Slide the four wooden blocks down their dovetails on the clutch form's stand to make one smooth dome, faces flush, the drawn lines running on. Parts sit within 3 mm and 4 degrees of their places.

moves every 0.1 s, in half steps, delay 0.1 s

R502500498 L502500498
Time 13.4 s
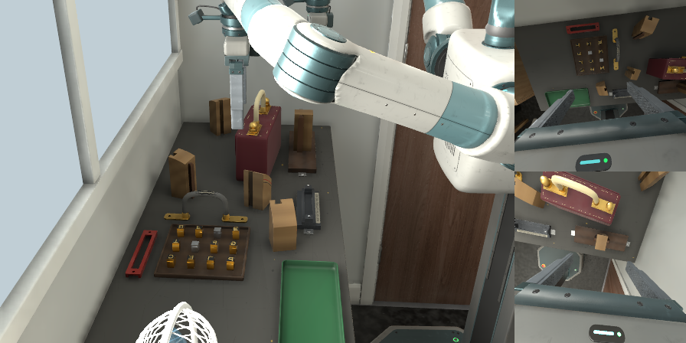C528 R541636656500600500503500600128e616537680 L489620535500600500503500600128e520566457

R502494498 L502496498
R502482498e500482500 L502482498e500482500
R502466498e498464500 L502466498e500464500
R502456498e498450500 L502454498e500452500
R502460498e496454500 L504458498e500456500
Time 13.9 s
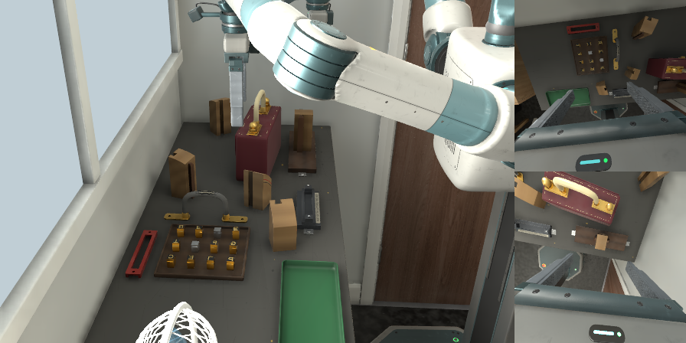C528 R541632656500600500503500600128e616533680 L489616535500600500503500600128e520562457

R502474498e498470500 L502474498e500472500
hold
hold
hold
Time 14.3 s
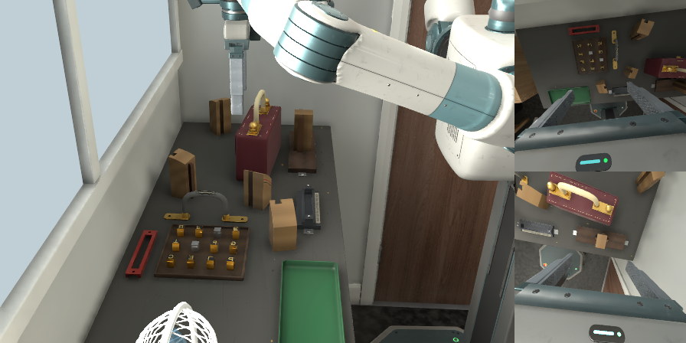C528 R541628655500600500503500600128e616529680 L489612535500600500503500600128e520558457

hold
hold
B499501506
B496502516
B493504529
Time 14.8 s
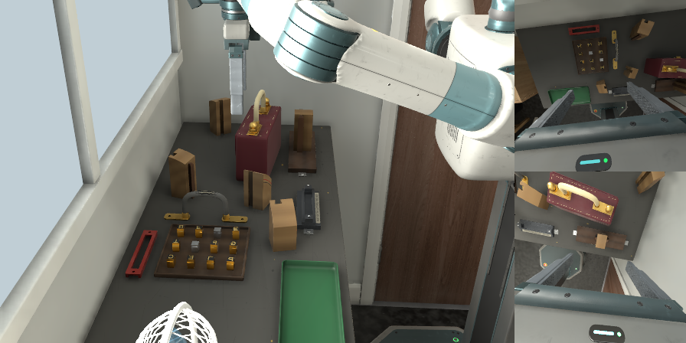C528 R540628655500600500502500600128e614529680 L489612533500600500502500600128e522558455

B490506541
B488508553
B486509563
B484509570
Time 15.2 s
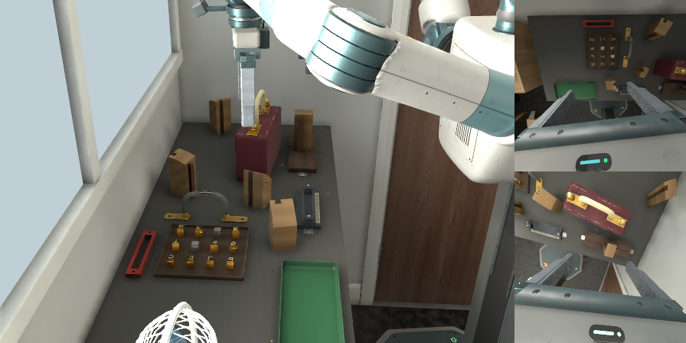C528 R531628639500600500489500599128e599529672 L495612512500600500489500599128e540558436

B482510576
B481510580
B481511581
B482510580
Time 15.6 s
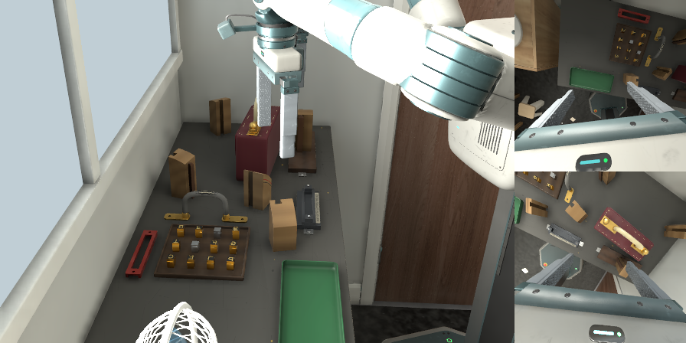C528 R519628609500600500467500595128e578529656 L512612478500600500467500595128e573558413

B483510577
B484509572
B485509565
B487508556
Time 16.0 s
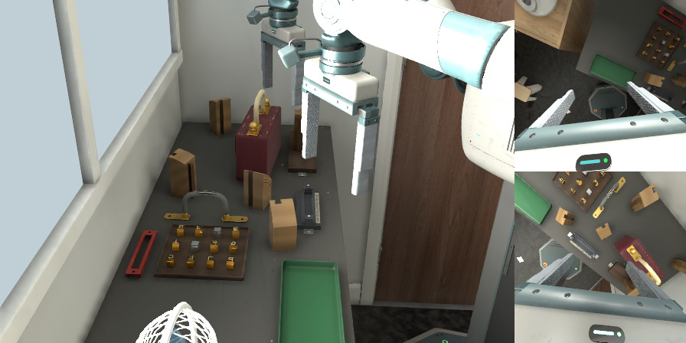C528 R513628578500600500448500585128e561529638 L535612449500600500448500585128e607558399

B490506545
B493505532
B495503520
hold
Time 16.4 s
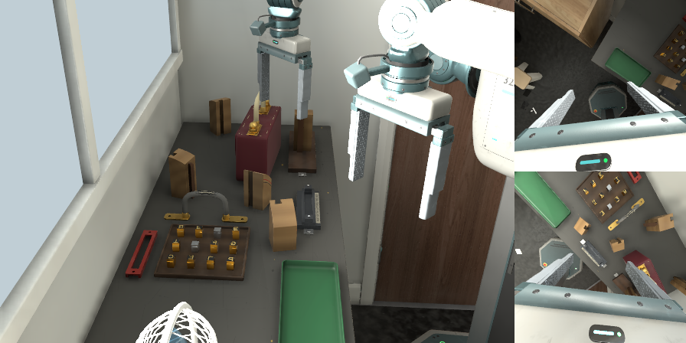C528 R514628561500600500438500579128e555529627 L550612435500600500438500579128e624558395

hold
hold
hold
hold
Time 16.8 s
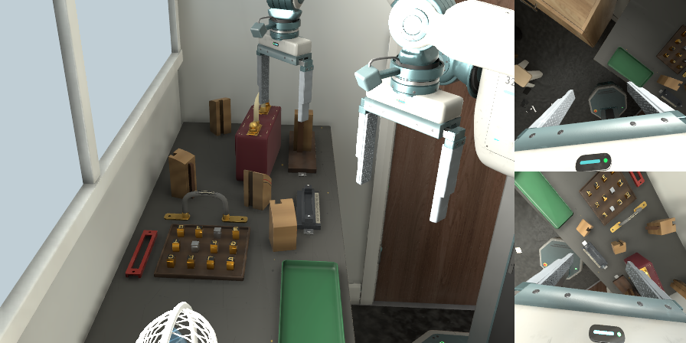C528 R513628560500600500438500578128e555529627 L551612434500600500438500578128e625558395

hold
hold
hold
R489508507500498500460
R472516515502492498460
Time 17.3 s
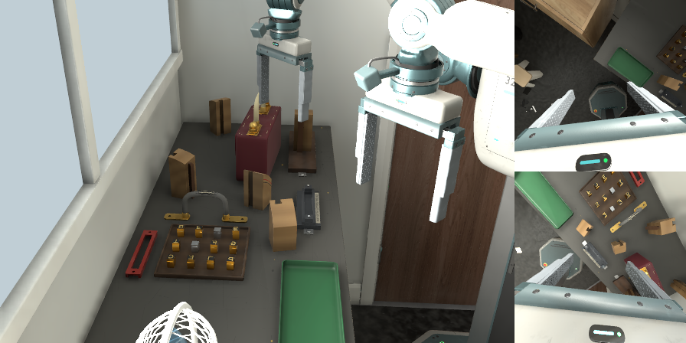C528 R513628560500600500438500578128e555529627 L551612434500600500438500578128e625558395

R449528529504472496460
R430538539507450493488
R419546548511426491500
R415548552515412491500e433558487
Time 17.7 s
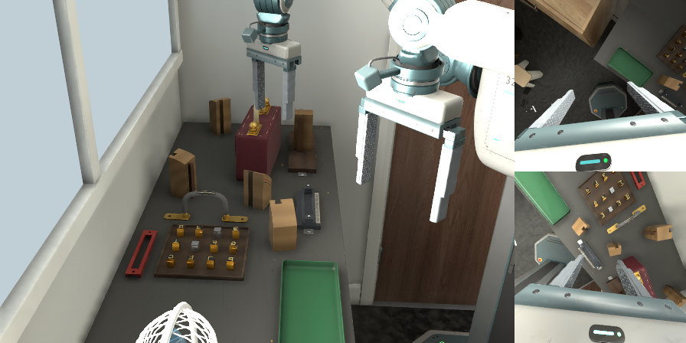C528 R505632565503600502425501566080e547537629 L551612434500600500438500578128e625558395

R413546552519402494500
R413544552520398496500
R411544552522396498500
R409544551522396500500
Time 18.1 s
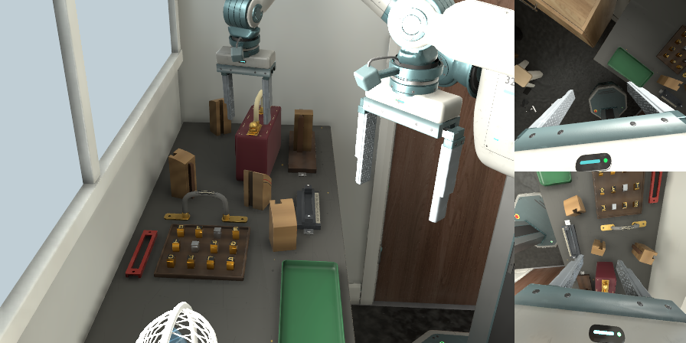C528 R490640573503599514402500518080e537546626 L551612434500600500438500578128e625558395

R407546551522394504500
R405544549521394508500e478532498
R403544547519394512500
R401542545519396514500
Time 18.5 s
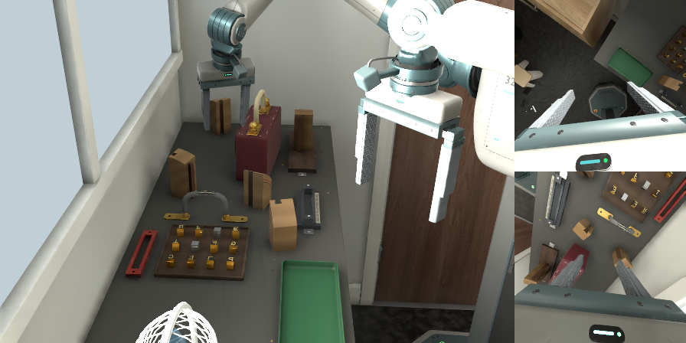C528 R474647582490597524408501460080e533552625 L551612434500600500438500578128e625558395

R401542543515398515500
R402544541512404517500
R404546539509422515500
R410550537507444513500
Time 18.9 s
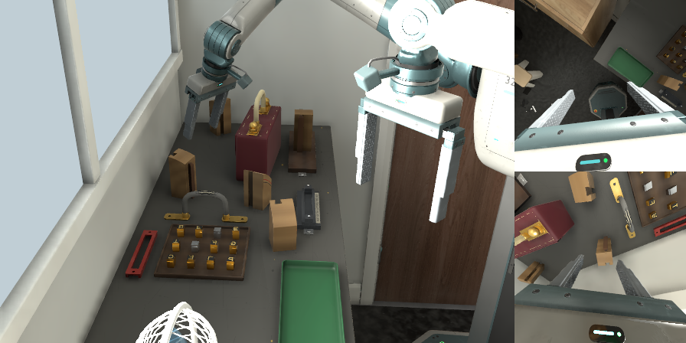C528 R458655589470593520444500417080e533561632 L551612434500600500438500578128e625558395

R429554531
R450558521502486504500
R473552511
R490544503
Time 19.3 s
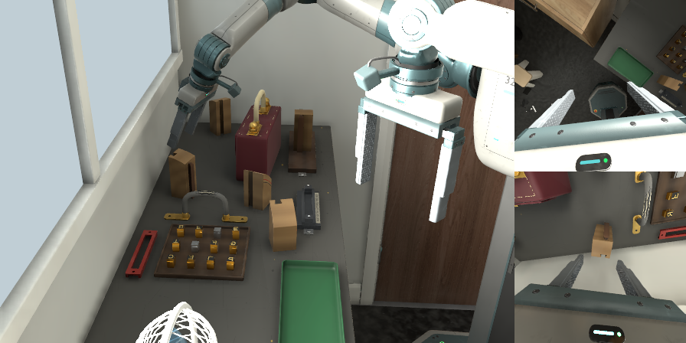C528 R446664594464592516460501408080e530568632 L551612434500600500438500578128e625558395

R500532500
R502520500
R502510500500500502500
hold
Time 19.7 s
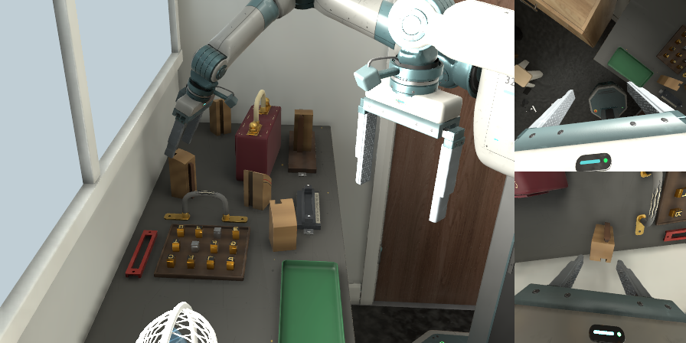C528 R445669594463592516461501408080e529570632 L551612434500600500438500578128e625558395

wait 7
R504498498
hold
hold
hold
R504512500
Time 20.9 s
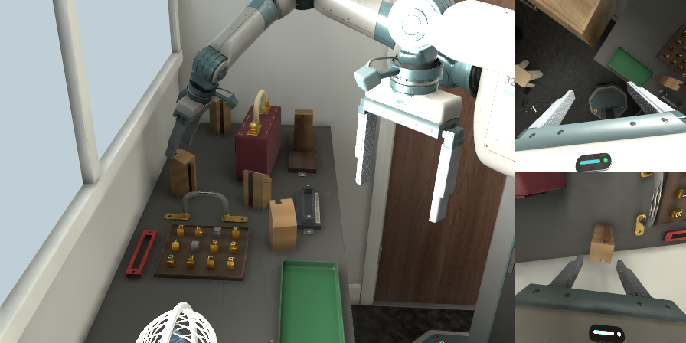C528 R446669594463591516461500408080e529570632 L551612434500600500438500578128e625558395

R506526499
R506538499
R504542498
R504544500
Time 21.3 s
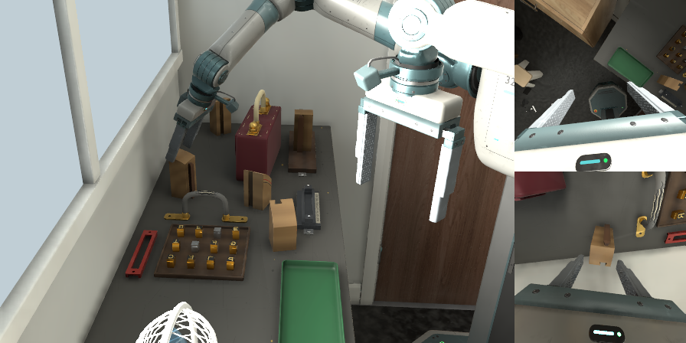C528 R446673594463591516461500408080e528572631 L551612434500600500438500578128e625558395

R504544500
R502542500
R502538500
R502526500
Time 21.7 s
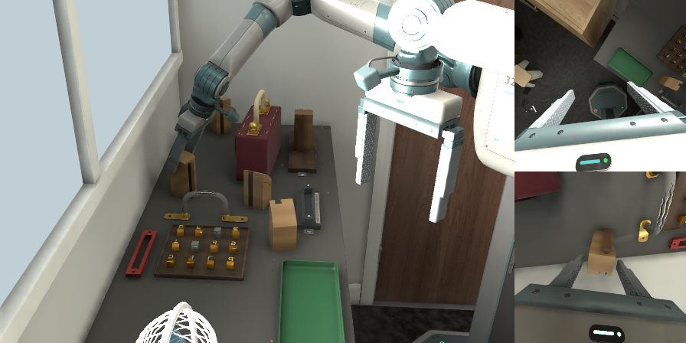C528 R446680594463591516461500408080e526574629 L551612434500600500438500578128e625558395

hold
hold
hold
R504500498500500502460
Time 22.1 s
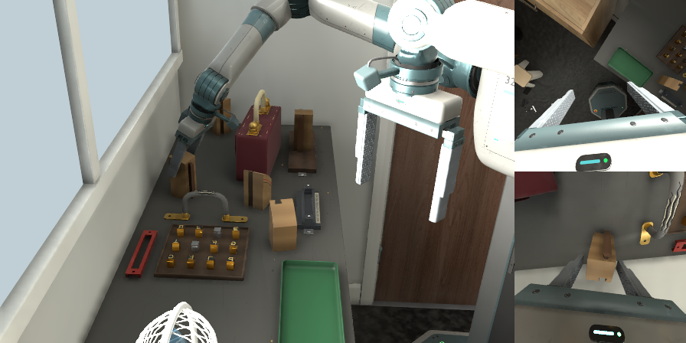C528 R446683594463591516461500408080e525575629 L551612434500600500438500578128e625558395

R504500498500500502460
R504500498500500500460
R502500500500500500490
R502496500500500500490
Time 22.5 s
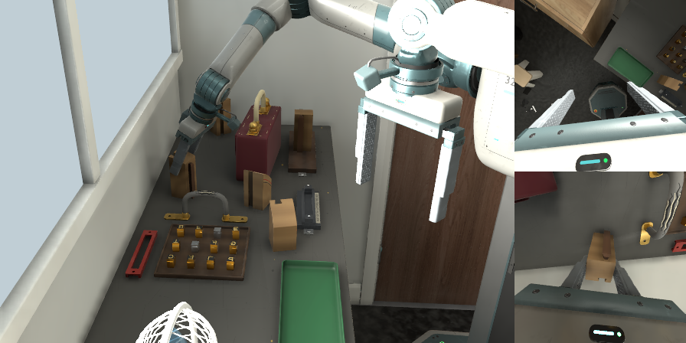C528 R446683594462591516461500408056e525575629 L551612434500600500438500578128e625558395

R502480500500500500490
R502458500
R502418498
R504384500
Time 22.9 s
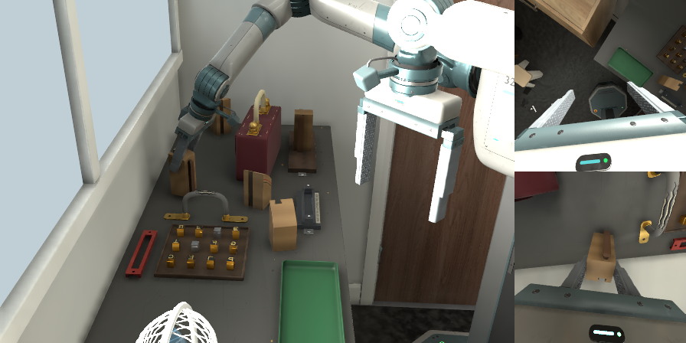C528 R446678594463591516461500408056e527573631 L551612434501600500438500578128e625558395

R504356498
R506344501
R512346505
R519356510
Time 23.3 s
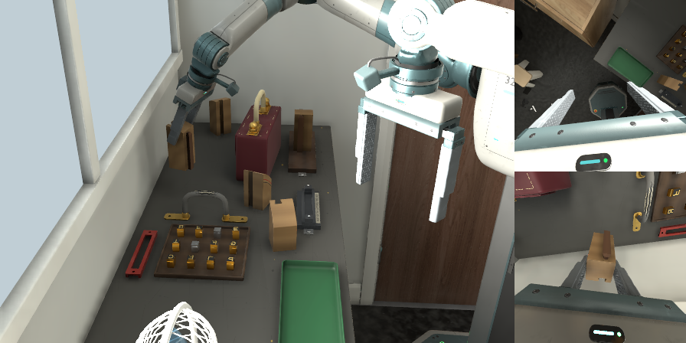C528 R446654594463591516461500408056e533564634 L551612434501600500438500578128e625558395

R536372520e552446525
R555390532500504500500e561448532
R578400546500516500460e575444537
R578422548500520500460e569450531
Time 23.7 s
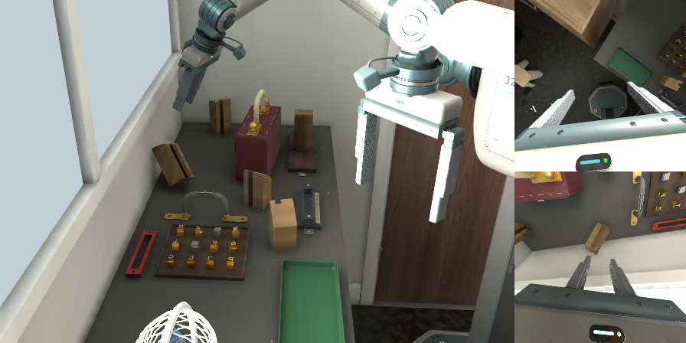C528 R453634598462591516459499409046e543556640 L551612434501600500438500578128e625558395

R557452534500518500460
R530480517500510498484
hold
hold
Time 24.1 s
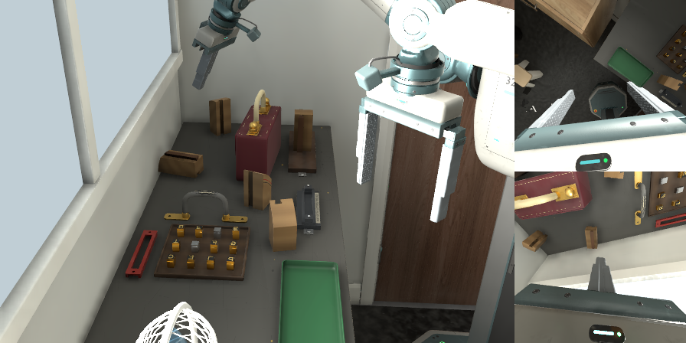C528 R460628602464591519452499412000e549552642 L551612434500600500438500578128e625559395

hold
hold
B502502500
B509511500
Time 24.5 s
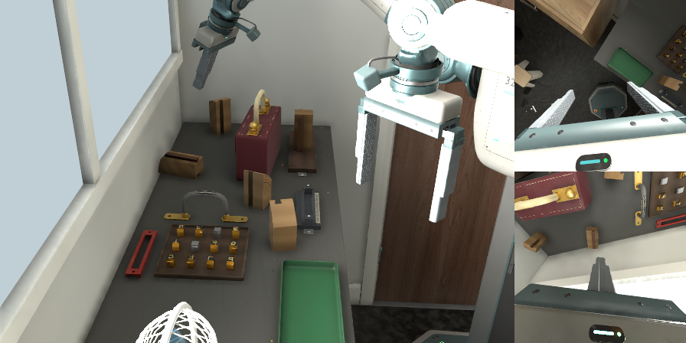C528 R460628602464591519452499412000e549552642 L551612434500600500438500578128e625558394

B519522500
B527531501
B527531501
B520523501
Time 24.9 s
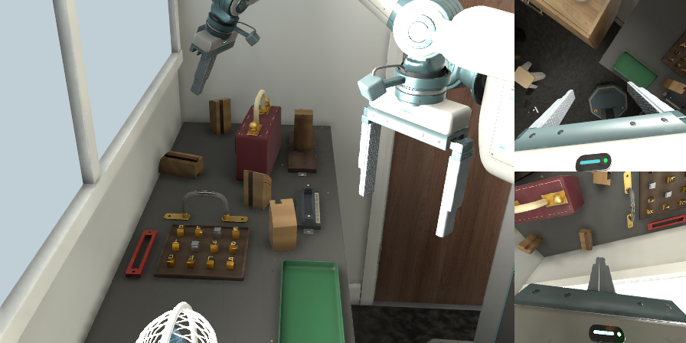C528 R460628587464591519452500412000e548551628 L551612419500600500437500578128e625559380

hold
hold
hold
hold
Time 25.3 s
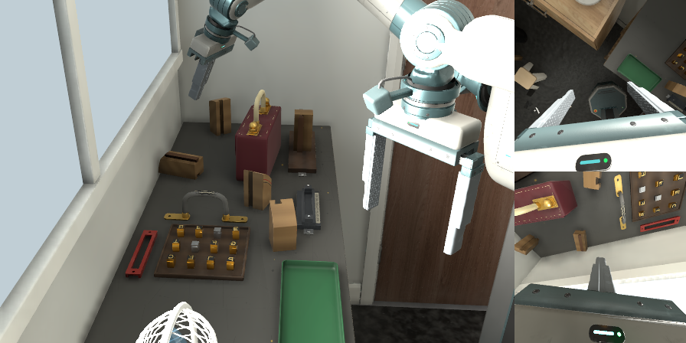C528 R460628586464591519452499412000e549551625 L551611418500600500438500578128e624558377

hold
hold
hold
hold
